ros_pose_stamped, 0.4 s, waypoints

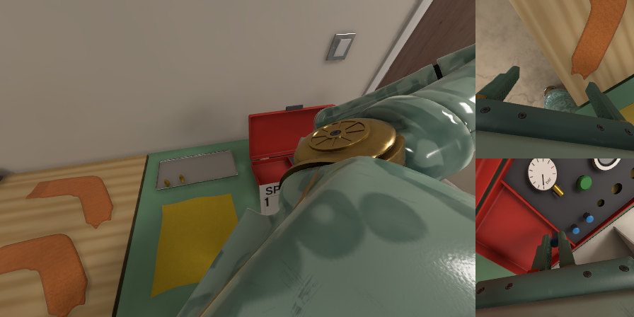R 100 -521 891, 0 1 -100, -98 -22 0, 12. L 455 260 949, 26 0 -97, 0 -100 0, 110. Base. Head -57 48. Camera 114 -66 1360, 36 -56 -74, -84 -54 0
right_pose: {position: {x: 0.0999, y: -0.5210, z: 0.8913}, orientation: {x: -0.780, y: 0.626, z: 0.003, w: 0.001}}
right_gripper: {position: 0.0121}
left_pose: {position: {x: 0.4546, y: 0.2602, z: 0.9494}, orientation: {x: -0.991, y: -0.002, z: -0.131, w: 0.001}}
left_gripper: {position: 0.1100}
base: {forward: 0.0000, left: 0.0000, turn_left: 0.000}
head: {pan: -0.996, tilt: 0.836}

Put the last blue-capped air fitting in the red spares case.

right_pose: {position: {x: 0.0196, y: -0.5604, z: 0.8823}, orientation: {x: -0.746, y: 0.666, z: 0.006, w: 0.002}}
right_gripper: {position: 0.0002}
left_pose: {position: {x: 0.4545, y: 0.2601, z: 0.9489}, orientation: {x: -0.991, y: -0.002, z: -0.131, w: 0.001}}
base: {forward: 0.0001, left: -0.0001, turn_left: 0.000}
